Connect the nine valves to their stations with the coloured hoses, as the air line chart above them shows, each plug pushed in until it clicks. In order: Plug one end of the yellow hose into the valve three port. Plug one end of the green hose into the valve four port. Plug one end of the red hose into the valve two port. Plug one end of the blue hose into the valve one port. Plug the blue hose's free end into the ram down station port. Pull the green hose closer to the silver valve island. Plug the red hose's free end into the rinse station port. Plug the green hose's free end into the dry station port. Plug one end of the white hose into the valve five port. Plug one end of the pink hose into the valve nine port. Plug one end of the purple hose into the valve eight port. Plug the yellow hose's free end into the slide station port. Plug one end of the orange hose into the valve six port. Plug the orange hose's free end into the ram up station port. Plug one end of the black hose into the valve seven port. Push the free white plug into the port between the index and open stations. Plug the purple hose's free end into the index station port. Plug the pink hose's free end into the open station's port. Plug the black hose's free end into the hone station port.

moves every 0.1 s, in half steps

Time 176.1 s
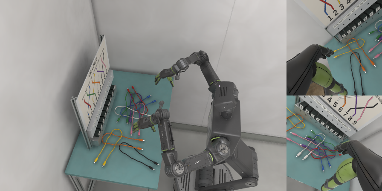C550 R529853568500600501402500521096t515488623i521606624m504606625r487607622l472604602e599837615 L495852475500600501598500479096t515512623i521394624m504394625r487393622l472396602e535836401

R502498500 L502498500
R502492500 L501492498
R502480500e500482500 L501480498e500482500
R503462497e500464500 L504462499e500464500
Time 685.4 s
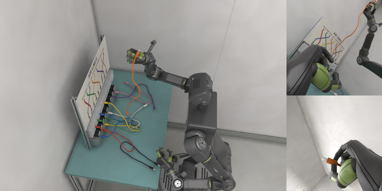C550 R485730502511449415410459513001t517535606i518557608m507544563r490543556l478542551e511832573 L525875454510490599587549496017t517475606i517431608m506456575r490460566l479461559e615894408

hold
hold
hold
hold
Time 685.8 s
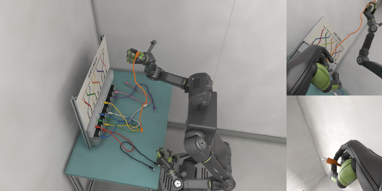C550 R485730502511449415410459513001t517535606i518557608m507544563r490543556l478542551e511832573 L525875454510490599587549496017t517475606i517431608m506456575r490460566l479461559e615894408

hold
hold
hold
hold
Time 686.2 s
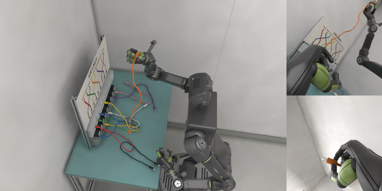C550 R485730502511449415410459513001t517535606i518557608m507544563r490543556l478542551e511832573 L525875454510490599587549496017t517475606i517431608m506456575r490460566l479461559e615894408

hold
hold
hold
hold
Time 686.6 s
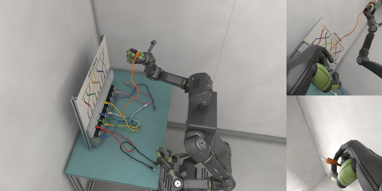C550 R485730502511449415410459513001t517535606i518557608m507544563r490543556l478542551e511832573 L525875454510490599587549496017t517475606i517431608m506456575r490460566l479461559e615894408

hold
hold
hold
hold
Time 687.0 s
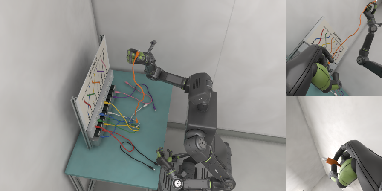C550 R485730502511449415410459513001t517535606i518557608m507544563r490543556l478542551e511832573 L525875454510490599587549496017t517475606i517431608m506456575r490460566l479461559e615894408

hold
hold
hold
hold
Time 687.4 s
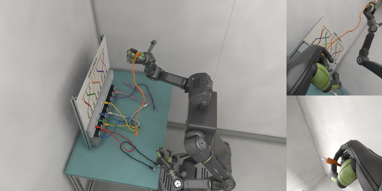C550 R485730502511449415410459513001t517535606i518557608m507544563r490543556l478542551e511832573 L525875454510490599587549496017t517475606i517431608m506456575r490460566l479461559e615894408

hold
hold
hold
hold
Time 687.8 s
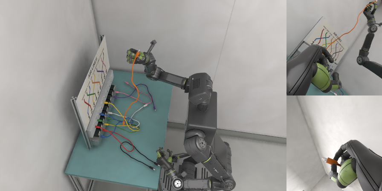C550 R485730502511449415410459513001t517535606i518557608m507544563r490543556l478542551e511832573 L525875454510490599587549496017t517475606i517431608m506456575r490460566l479461559e615894408

hold
hold
hold
hold
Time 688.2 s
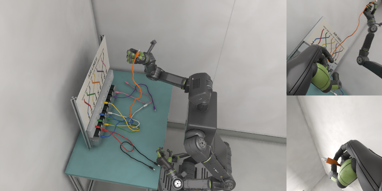C550 R485730502511449415410459513001t517535606i518557608m507544563r490543556l478542551e511832573 L525875454510490599587549496017t517475606i517431608m506456575r490460566l479461559e615894408

hold
Rt503523484
hold
hold
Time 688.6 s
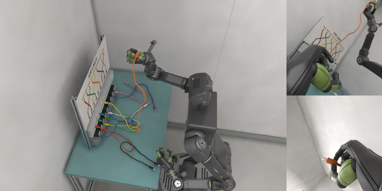C550 R485730502511449415410459513001t517535606i518557608m507544563r490543556l478542551e511832573 L525875454510490599587549496017t517475606i517431608m506456575r490460566l479461559e615894408

hold
hold
hold
hold
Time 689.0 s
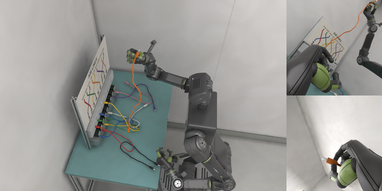C550 R485730502511449415410459513001t517535606i518557608m507544563r490543556l478542551e511832573 L525875454510490599587549496017t517475606i517431608m506456575r490460566l479461559e615894408

hold
hold
hold
hold
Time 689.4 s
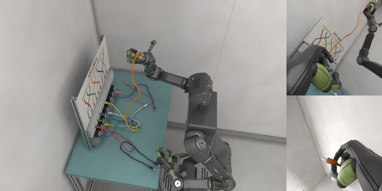C550 R485730502511449415410459513001t517535606i518557608m507544563r490543556l478542551e511832573 L525875454510490599587549496017t517475606i517431608m506456575r490460566l479461559e615894408

hold
hold
hold
hold
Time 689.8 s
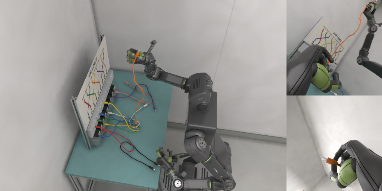C550 R485730502511449415410459513001t517535606i518557608m507544563r490543556l478542551e511832573 L525875454510490599587549496017t517475606i517431608m506456575r490460566l479461559e615894408

hold
hold
hold
hold
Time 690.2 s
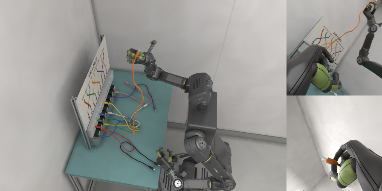C550 R485730502511449415410459513001t517535606i518557608m507544563r490543556l478542551e511832573 L525875454510490599587549496017t517475606i517431608m506456575r490460566l479461559e615894408

hold
hold
hold
hold
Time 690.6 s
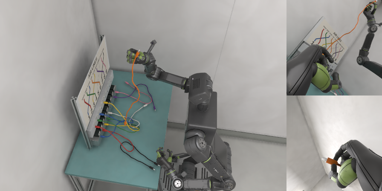C550 R485730502511449415410459513001t517535606i518557608m507544563r490543556l478542551e511832573 L525875454510490599587549496017t517475606i517431608m506456575r490460566l479461559e615894408

hold
hold
hold
hold
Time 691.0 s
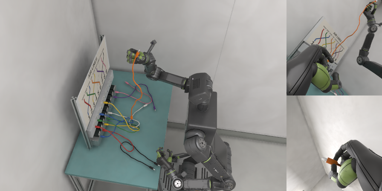C550 R485730502511449415410459513001t517535606i518557608m507544563r490543556l478542551e511832573 L525875454510490599587549496017t517475606i517431608m506456575r490460566l479461559e615894408

hold
hold
hold
hold
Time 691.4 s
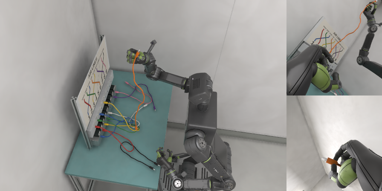C550 R485730502511449415410459513001t517535606i518557608m507544563r490543556l478542551e511832573 L525875454510490599587549496017t517475606i517431608m506456575r490460566l479461559e615894408

hold
hold
hold
hold
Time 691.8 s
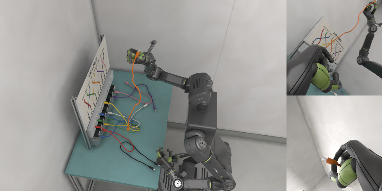C550 R485730502511449415410459513001t517535606i518557608m507544563r490543556l478542551e511832573 L525875454510490599587549496017t517475606i517431608m506456575r490460566l479461559e615894408

hold
hold
hold
hold
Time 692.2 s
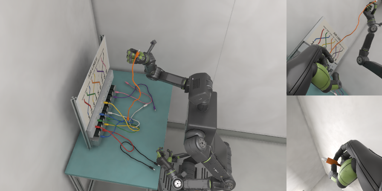C550 R485730502511449415410459513001t517535606i518557608m507544563r490543556l478542551e511832573 L525875454510490599587549496017t517475606i517431608m506456575r490460566l479461559e615894408

hold
hold
hold
hold
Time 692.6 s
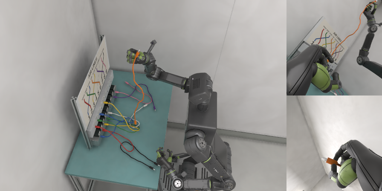C550 R485730502511449415410459513001t517535606i518557608m507544563r490543556l478542551e511832573 L525875454510490599587549496017t517475606i517431608m506456575r490460566l479461559e615894408

hold
hold
hold
Rt504524485i506476481
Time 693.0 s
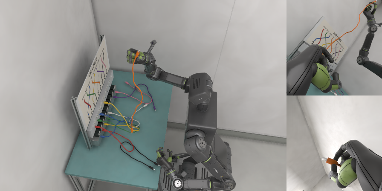C550 R485730502511449415410459513001t517535606i518557608m507544563r490543556l478542551e511832573 L525875454510490599587549496017t517475606i517431608m506456575r490460566l479461559e615894408

R502500502
R506510501501496494500
R513522502502490487500
R516534501503486481500
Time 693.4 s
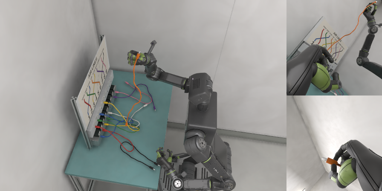C550 R486734502512449415407465508001t518535606i518557608m507544563r490543556l478542551e511834574 L525875454510490599587549496017t517475606i517431608m506456575r490460566l479461559e615894408

R522544500504482477500t504523485i506477482m500501499
R526556499507480472500t503519489i505480486
R528566499510478466500t503521487i505479484e518522541
R533578500513476461500t503523485i505477482e522526545
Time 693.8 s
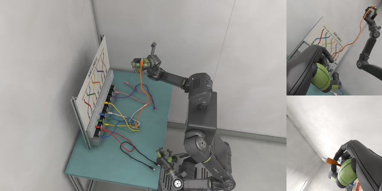C550 R491747501513450414401489492002t518535606i518557608m507545562r490543556l478542551e514840580 L525875454510490599587549496017t517475606i517431608m506456575r490460566l479461559e615894408

R537590501517476458500t504524484i506476481e527530550
R535598504523480457500
R532602506527484458500
R529602513527490460500
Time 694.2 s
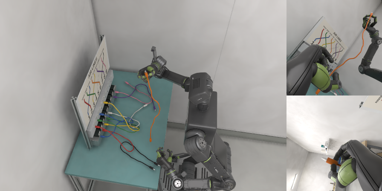C550 R499770502510460409405523479002t518535606i518557608m507545562r490543556l478542551e521846591 L525875455510490599587549496017t517475606i517431608m506456575r490460566l479461559e615894408

R524604520530494462500
R520604531532498466500
R518602541535502469500
R514596556536506473500
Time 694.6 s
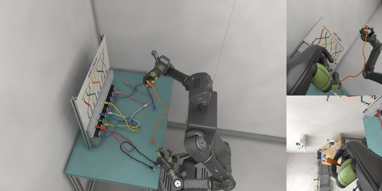C550 R502793510502481402415551489002t518535606i518557608m507545562r490543556l478542551e531850603 L525875455510490599587549496017t517475606i517431608m506456575r490460566l479461559e615894408

R510590567538510475500
R508586574538514477500
R506580578537516481500
R503578581537514481500
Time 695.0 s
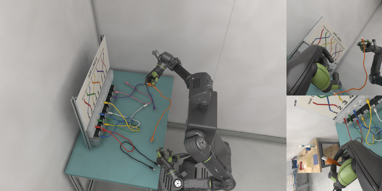C550 R504813527490509401424564513002t518535606i518557608m507545562r490543556l478542551e548850615 L525875455510490599587549496017t517475606i517431608m506456575r490460566l479461559e615894408

R499578582537514479500
R493578583534516475500
R491578581532516474500
R485580582530514474500
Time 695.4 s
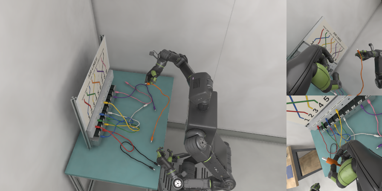C550 R502832545484535408440571537002t518535606i518557608m507545562r490543556l478542551e562849621 L526875455510490599587549496017t517475606i517431608m506456575r490460566l479461559e615894408

R480582581526514473500
R475584574521516472500
R468588569517518470500
R463592562513520471500
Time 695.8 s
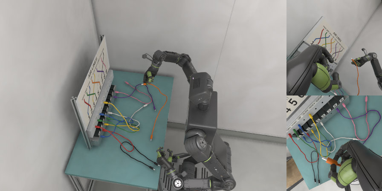C550 R498849560482549415458574552002t518535606i518557608m507545562r490543556l478542551e569850623 L526875455510490599587549496017t517475606i517431608m506456575r490460566l479461559e615894408

R457596555511520473500
R454596547508520478500
R448598540507522480500
R445600531507524482500
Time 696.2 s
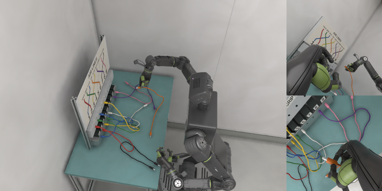C550 R486874573479559422483577562002t518535606i518557608m507545562r490543556l478542551e567855621 L526875455510490599587549496017t517475606i517431608m506456575r490460566l479461559e615894408

R441600521506522487500
R439600511506520491500
R437602501505520493500
R435602492505522495500
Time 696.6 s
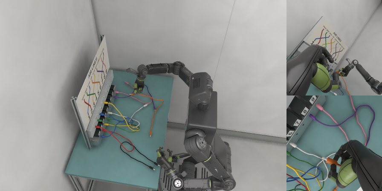C550 R473897576473563427498575566002t518535606i518557608m507545562r490543556l478542551e559864617 L525875455510490599587549496017t517475606i517431608m506456575r490460566l479461559e615894408

R432598486504522499500
R428590483503522504500
R423584482503524506500
R425568479502524510500
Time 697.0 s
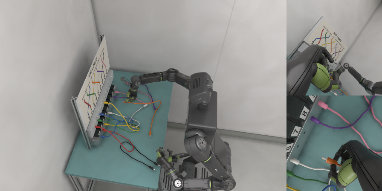C550 R457918573461564434508574567002t518535606i518557608m507545562r490543556l478542551e549874608 L525875455510490599587549496017t517475606i517431608m506456575r490460566l479461559e615894408

R429554481498524513500
R436538483496522513500
R445528486496518513500e472514471
R455518488498514511500
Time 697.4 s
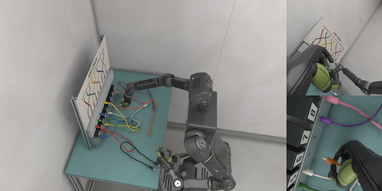C550 R444927570447559439511576564002t519535606i518557608m507545562r490543556l478542551e542879599 L525875455510490599587549496017t517475606i517431608m506456575r490460566l479461559e615894408

R464512490498512509500
R479504494499508506500t502523485i505477482
Rt502519489i505480486l500501500
Rt501515492i504484489m500501498r500501498l500501499
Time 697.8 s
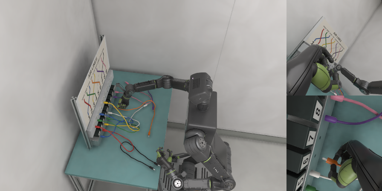C550 R440928569443557441511576563002t518535606i518557608m507545562r490543556l478542550e540880596 L525875455510490599587549496017t517475606i517431608m506456575r490460566l479461559e615894408

R502498500t501510495i503488492m500500499
Rr500500499
Rm500499501r500500501l500500501
R496498501500498498500
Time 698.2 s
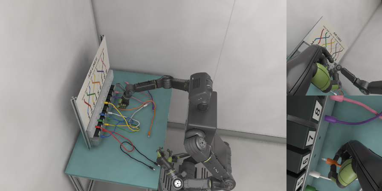C550 R440928569443557441511576563002t518534606i518557608m507545561r490544555l478543550e540880596 L525875455510490599587549496017t517475606i517431608m506456575r490460566l479461559e615894408

R490498502499494496500
R486498501499492494500
R486500501499490492500
R488500502499492492500
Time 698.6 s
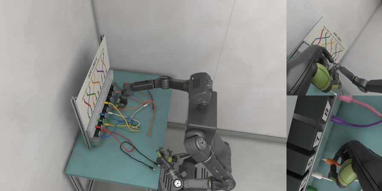C550 R437928570450559437511577563002t518534606i518557608m507545562r490544556l477543551e536879594 L525875455510490599587549496017t517475606i517431608m506456575r490460566l479461559e615894408

R490498502499494494500
R494496501499496496500
hold
hold
hold
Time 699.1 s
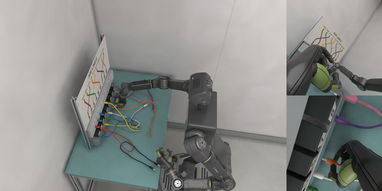C550 R436928570453560436512577563002t518534606i519557608m507545562r490544556l477543551e533877592 L525875455510490599587549496017t517475606i517431608m506456575r490460566l479461559e615894408

R500500502
R498502502
R494500501
R492498501
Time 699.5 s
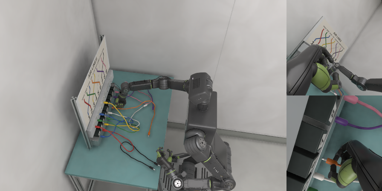C550 R436929570453560436512577563002t518534606i519557608m507545562r490544556l477543551e532877591 L525875455510490599587549496017t517475606i517431608m506456575r490460566l479461559e615894408

R492498499
R494498499
hold
hold
